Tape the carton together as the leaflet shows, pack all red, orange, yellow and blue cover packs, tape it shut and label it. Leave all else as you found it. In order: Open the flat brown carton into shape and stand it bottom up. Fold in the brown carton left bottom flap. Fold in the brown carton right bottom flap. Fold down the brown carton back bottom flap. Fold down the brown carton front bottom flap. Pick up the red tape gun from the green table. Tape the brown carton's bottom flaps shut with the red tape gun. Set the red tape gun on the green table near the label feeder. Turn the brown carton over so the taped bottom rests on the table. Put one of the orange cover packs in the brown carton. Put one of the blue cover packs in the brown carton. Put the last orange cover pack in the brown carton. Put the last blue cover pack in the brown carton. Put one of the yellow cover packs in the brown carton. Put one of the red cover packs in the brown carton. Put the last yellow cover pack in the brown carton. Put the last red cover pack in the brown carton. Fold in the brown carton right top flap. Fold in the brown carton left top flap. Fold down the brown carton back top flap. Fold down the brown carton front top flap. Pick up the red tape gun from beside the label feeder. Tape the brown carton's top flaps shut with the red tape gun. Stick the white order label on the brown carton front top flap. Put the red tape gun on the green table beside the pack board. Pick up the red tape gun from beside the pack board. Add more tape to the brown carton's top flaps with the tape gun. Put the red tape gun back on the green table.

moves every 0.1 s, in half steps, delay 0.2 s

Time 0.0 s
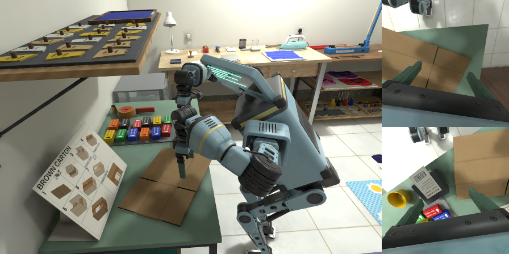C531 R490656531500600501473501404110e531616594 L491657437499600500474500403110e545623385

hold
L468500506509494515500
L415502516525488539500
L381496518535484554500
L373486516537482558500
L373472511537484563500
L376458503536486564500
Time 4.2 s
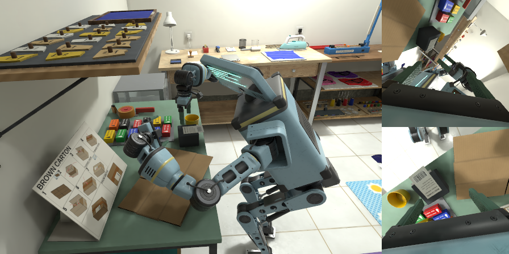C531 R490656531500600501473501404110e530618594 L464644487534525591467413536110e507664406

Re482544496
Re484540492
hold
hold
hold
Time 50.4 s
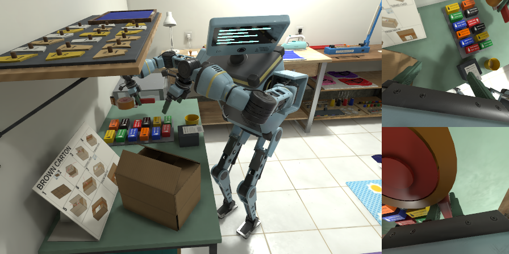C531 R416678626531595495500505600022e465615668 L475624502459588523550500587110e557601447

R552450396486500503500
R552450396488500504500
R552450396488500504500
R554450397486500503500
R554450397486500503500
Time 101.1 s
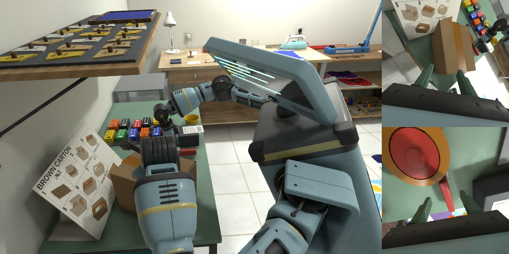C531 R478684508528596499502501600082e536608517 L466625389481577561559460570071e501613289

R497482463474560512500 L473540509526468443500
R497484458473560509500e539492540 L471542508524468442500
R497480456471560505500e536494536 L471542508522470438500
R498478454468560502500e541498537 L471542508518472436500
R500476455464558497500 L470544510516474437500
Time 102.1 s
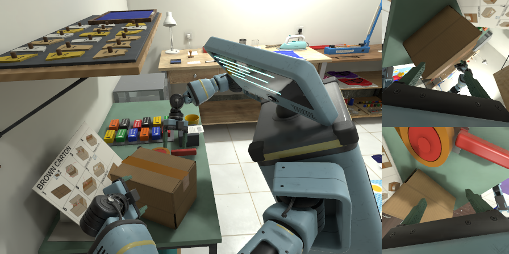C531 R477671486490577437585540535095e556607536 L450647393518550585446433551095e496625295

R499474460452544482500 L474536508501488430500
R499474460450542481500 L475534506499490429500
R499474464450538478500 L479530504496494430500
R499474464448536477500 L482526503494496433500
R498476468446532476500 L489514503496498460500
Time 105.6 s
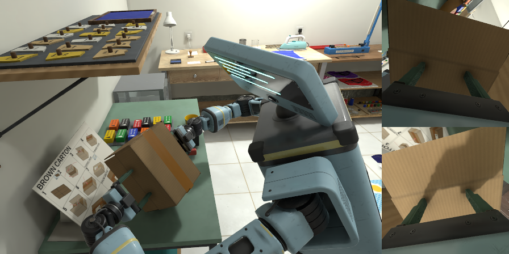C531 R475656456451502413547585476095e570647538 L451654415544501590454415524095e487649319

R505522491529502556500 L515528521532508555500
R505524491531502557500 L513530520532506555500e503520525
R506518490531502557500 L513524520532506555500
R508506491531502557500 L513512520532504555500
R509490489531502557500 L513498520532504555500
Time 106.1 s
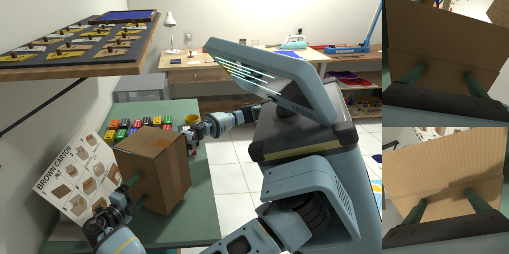C531 R477662457449501414498600503095e575656536 L452660417550499586502400498095e487654327

R507480488529502553500 L513486520529504553500
R503482488517500534500e501502498 L510490518518502535500
R501490487506498513500e494498499
hold
R498496485
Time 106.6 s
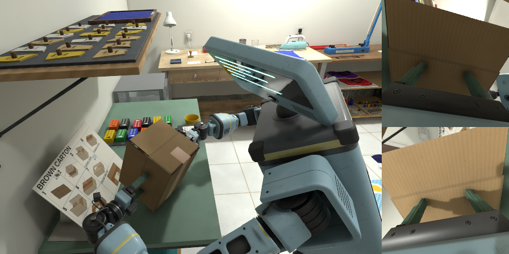C531 R479660458446501416465591523095e578658536 L453658419553499585535409477095e488656329

hold
R499496486500498504500 L508504514500500504500
R503502488513496520500 L509508515509504524500
R506506490529492537500 L512514519518508544500
R506510490537492544500 L511516521521510553500
R506512490538494545500 L511520521523512554500
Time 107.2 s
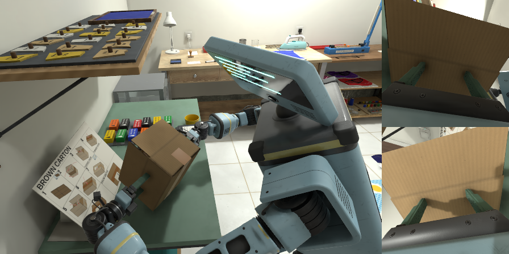C531 R479660458447502415456585529095e579659536 L453659419555500583544415471095e487656332

R509518489539494543500 L511526521522510556500
R508526491542494542500 L511534521521510558500
R506534490542494542500 L509542520521508558500
R506544490543494541500 L509550520521506558500
R506556487546494540500 L508560517521502558500
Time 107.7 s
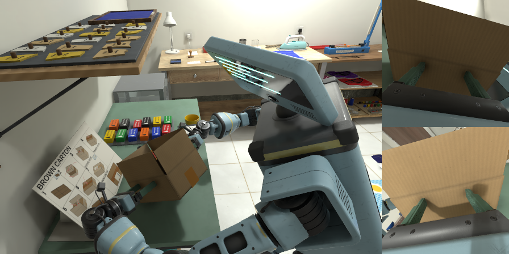C531 R482666460447512416428547552095e582660536 L454665421562510578572454448096e486656339

R502562485544494539500 L507566516519500556500
R499556486532496529500 L505560515513498541500
R501546487518496516500 L503548511507498523500
R510524499 L494526501504496509500
R517506510503496502500 L487508487
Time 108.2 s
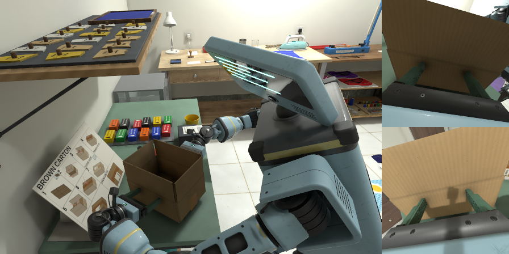C531 R483680460443524421419503559095e585663535 L454679421558523578581497441096e488660339

R513500513 L486500484499496502500
R506500509
hold
hold
R517468522 L483472478
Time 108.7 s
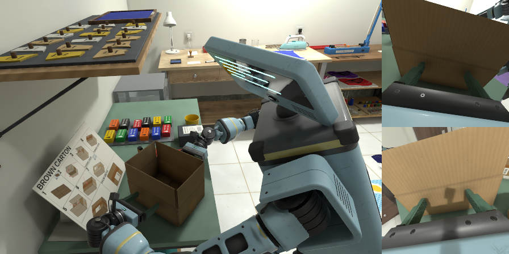C531 R485682462444525421418500558095e587663535 L452681419556524579582500442095e488660338

R532432543e534452537 L470440458
R528404538e527438540 L474414463
R516396517e507442530 L488406481
R506390506e497444524 L492400490
R505392508498500499515e496444521 L494400491
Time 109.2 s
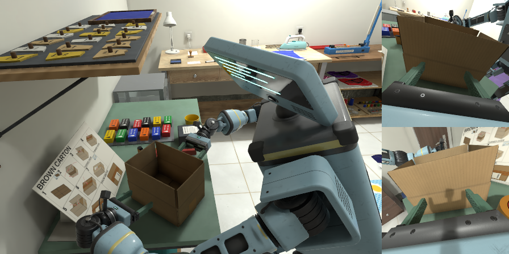C531 R490667469444525421418500558095e592652543 L448668413556524579582500442095e485654334

R506408520500504493500 L497400493
R511428540504512482500 L498406496
R517464572508524465500 L497442498
R522492601511536452500 L498478499
R527508620512542451500
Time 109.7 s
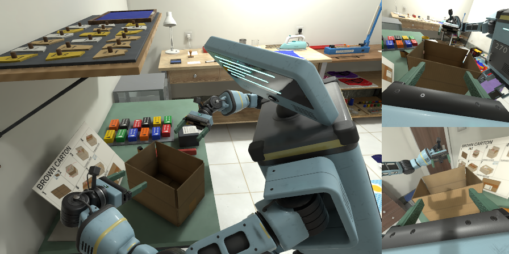C531 R492643476442532425423507563110e595635549 L447642411556525579582500442095e482644332

R530508627511546452500
R531508629511548455500
R532506630511548460500
R532506630510548464500
R532504628511550467500
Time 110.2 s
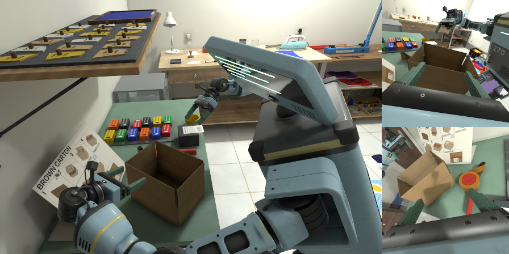C531 R500645509438565456462524589110e608622551 L447641411556524579582500442095e482644331

R532504630512554470500
R532504630512556472500
R535504630516558474500
R535502630518562478500
R532502623519564481500
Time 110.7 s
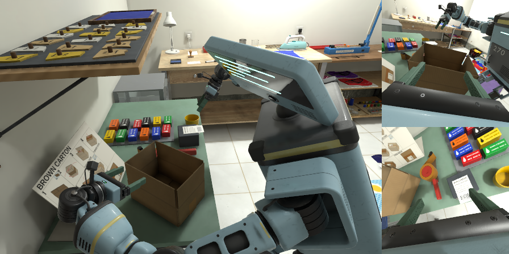C531 R509646544447585493516518597110e612619551 L447642411556524579582500442095e482644331

R529500609519560484500e482492503
R517500567514540490500e487494502 Le498494496
R504500521507514497500
hold
hold
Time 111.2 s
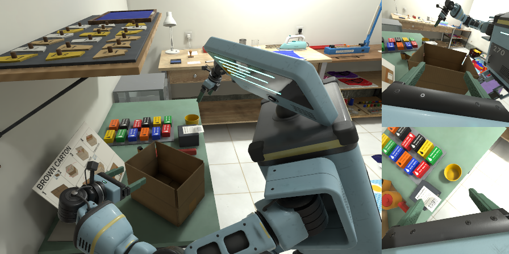C531 R516646570464589527560500580110e609618551 L447641411556524579582500442095e482644331

hold
hold
R500500500
Re504492500
Re504484500
hold
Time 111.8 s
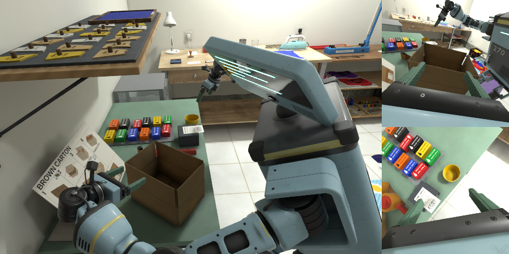C531 R515646569464589527559500580110e610618551 L447642411556524579582500442095e482644331

Re504486500
Re504482500
hold
Re503486499 Le498500499
hold
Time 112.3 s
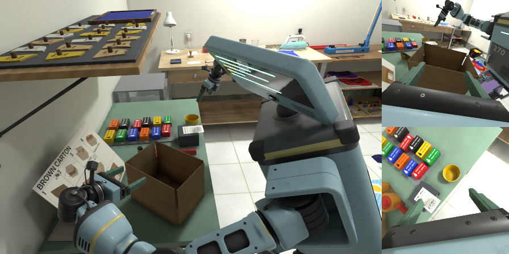C531 R515646569464589527559500580110e611614551 L447641411556524579582500442095e482643331

Re504482498 Le498502499
hold
Re504484498 Le501502498
hold
Re502482497
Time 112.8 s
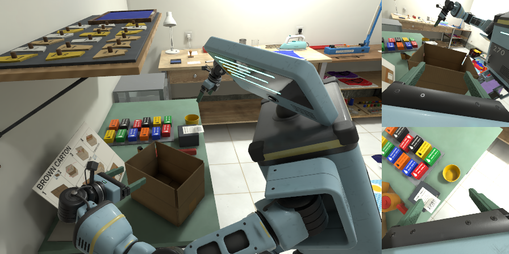C531 R516646569464589527559500580110e611610550 L447642411556524579582500442095e482643331

hold
Re502486497
hold
hold
hold
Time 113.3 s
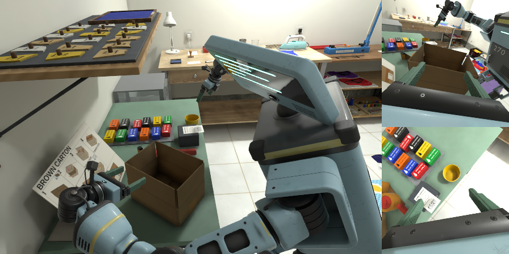C531 R516646569464589527559500580110e612606550 L447642411556524579582500442095e482644331

hold
hold
B500498502
B501495507
B503491512
B504487517
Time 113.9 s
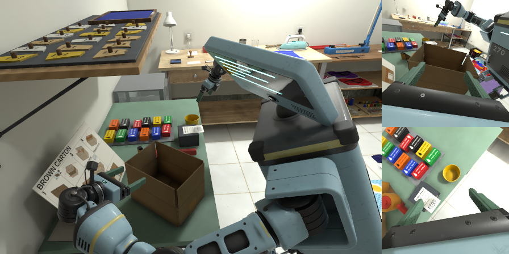C531 R515646569464589527559500581110e611606551 L447642411556524580582500443095e483643331

B505483521
B505480526
B506477531
B508474535
B509471538
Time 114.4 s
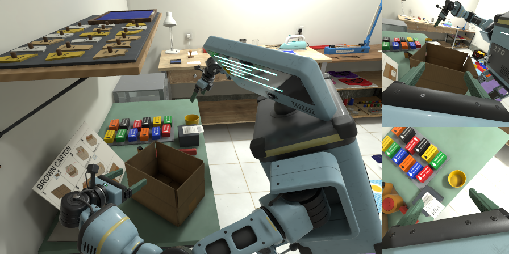C531 R503646571462589524553500585110e599606561 L447642408549524584586500449095e490643331

B509468541
B510466544
B511464547
B511463549
B512463550
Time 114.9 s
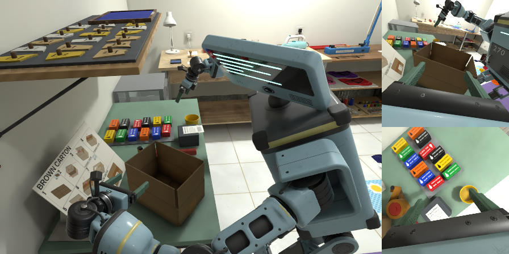C531 R479646573458589518539500592110e574606578 L449641403536524590593500463095e503643333

B512463550
B512462551
B512461551
B511462549
B511463548
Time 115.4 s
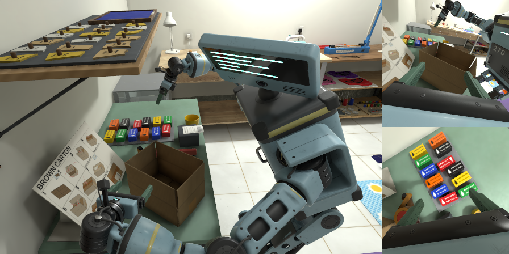C531 R449646569456589510521500598110e542606592 L452642396518524595598500481095e518643338

B511465547
B510467544
B509468541
B509470539
B508473535
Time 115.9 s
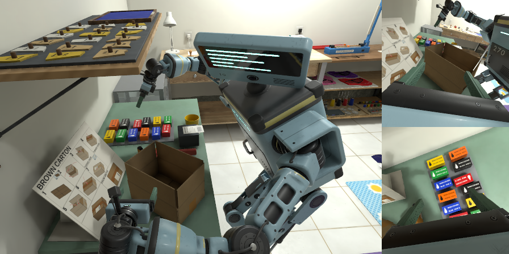C531 R423646561455589502504500600110e511606600 L455642391501524597600500498095e531643346

B507477531
B506480527
B505483522
B503487517
R500500500 B502491512
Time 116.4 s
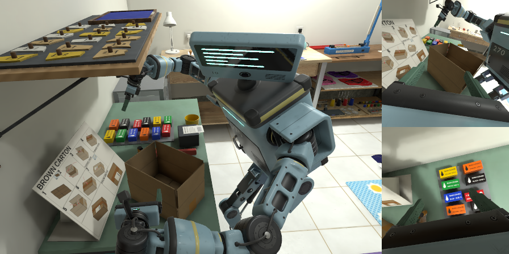C531 R406646553455589497492500600110e490606602 L458642388490524596599500510095e538643351

B501495508
hold
hold
hold
hold
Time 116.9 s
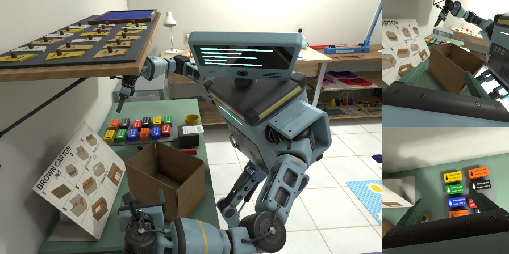C531 R402646550455589495489500599110e485606602 L459642387487524596599500514095e540643353

hold
R500504500e497512501 L500504500
R501522506504500498500e493542500 L500516500e496526507
R504544509508500495500e488568497 L500528500501500498500e492550509
R504548505508500495500e487576494 L499530502e492552509
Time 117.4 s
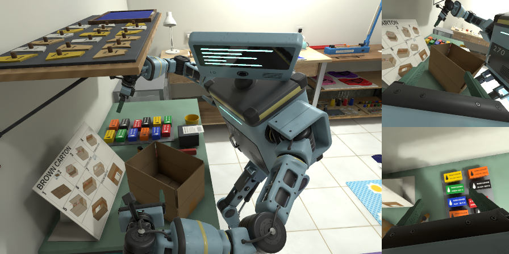C531 R402648550456589496488499599110e485610602 L459643387487524596599500514095e540645353

R502530497504498498500e486566492 L500514500499500502500e494534506
R498494492493500503500e491552495 L500498500e495514504
R496474495491502506500e500528500
R497478498494502506500e502508501
R498490499e502500501
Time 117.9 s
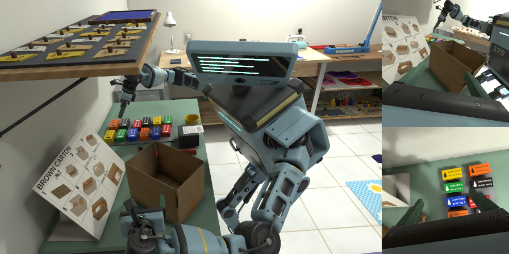C531 R402652550456590496489499599110e482625601 L459647387487524596599501514095e538653355

Re502502501
hold
hold
R477524533
R455548566
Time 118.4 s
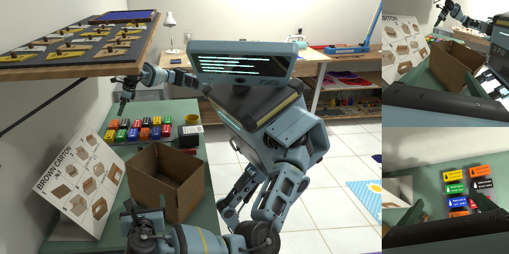C531 R402651550455589495489500599110e483625601 L459647387487524596599500514095e538653355

R447558582500502500500
R448556581
R449556579
R448556581500502500500 L501500498
R446556580
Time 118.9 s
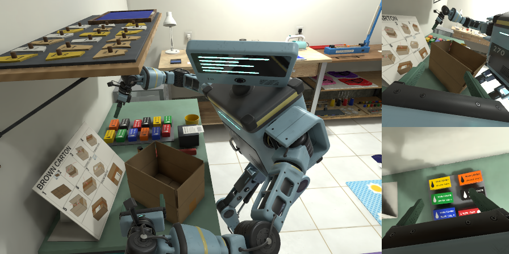C531 R389665570455589496490500599110e484627601 L459647387487524596599500514095e538653355

R447556578499502502500
R448556581
R451552576502502501500
R467534546
hold
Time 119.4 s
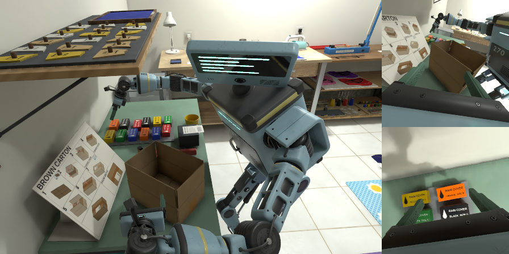C531 R375680591455589496491500600110e477633595 L459647387487524596599500514095e538653355

R499498502
hold
hold
hold
R499540486
R501576475
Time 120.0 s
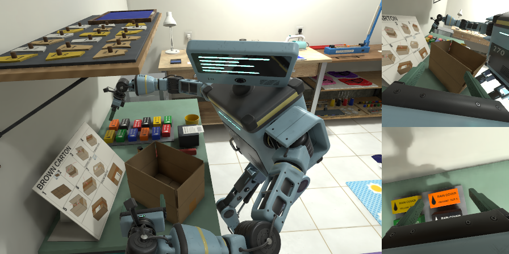C531 R374681593455589496491500600110e475633593 L459647387487524596599500514095e538653355

R501584479
R500566496
R500538500
hold
hold
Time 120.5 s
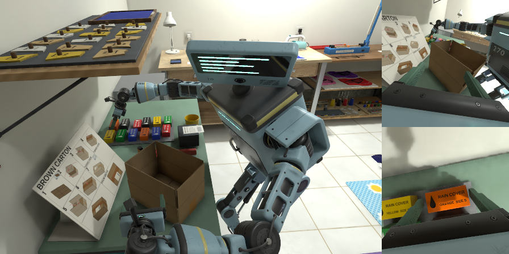C531 R374698590455589496492500600110e475639591 L459647387487524596599500514095e538653355

R502500501500500500496
hold
R500500500
R498498499500500500496
hold
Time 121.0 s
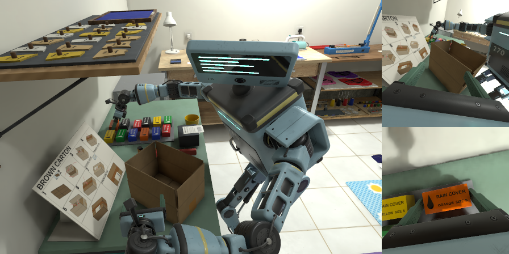C531 R374698590455589496491500600106e475639592 L459647387487524596599500514095e538653355

R500500500500500500496
hold
R500502500500500500496
R500500500
R500500500500500500496
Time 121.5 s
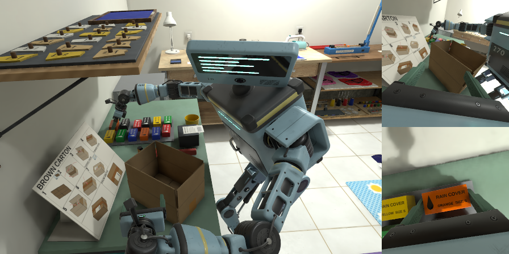C531 R374698589455589496491500600095e475639591 L459647387487524596599500514095e538653355

hold
R500500500500500500496
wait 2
R501456498
R506416490498502499500
R524414461498508499500e518460528
R542436427499514497500
